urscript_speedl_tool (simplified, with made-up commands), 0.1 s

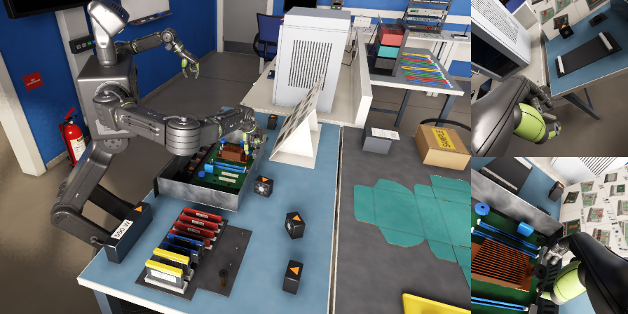R 81 662 1057, 1 100 0, 49 -1 87, 40, tips 15 19 124, 24 74 126, 7 75 125, -10 41 66, -21 39 59. L -216 552 1579, 0 100 0, -100 0 5, 15, tips 15 -26 124, 15 -68 125, 6 -43 74, -10 -40 66, -21 -39 59. Base. Camera 745, 2 56 83, 100 -3 0

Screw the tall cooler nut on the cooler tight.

right: speedl(in_tool([0.002, 0.017, 0.000, 0.00, 0.00, 0.00]), a=5)
right: rq_move(149)
right: set_thumb([0.000, 0.000, 0.000])
right: set_index([0.000, 0.000, 0.000])
right: set_middle([0.000, 0.000, 0.000])
right: set_ring([0.000, 0.000, 0.000])
right: set_little([0.000, 0.000, 0.000])
left: speedl(in_tool([0.000, 0.000, 0.000, 0.00, 0.00, 0.00]), a=5)
left: rq_move(217)
left: set_thumb([0.000, 0.000, 0.000])
left: set_index([0.000, 0.000, 0.000])
left: set_middle([0.000, 0.000, 0.000])
left: set_ring([0.000, 0.000, 0.000])
left: set_little([0.000, 0.000, 0.000])
set_base([0.000, 0.000, 0.00])
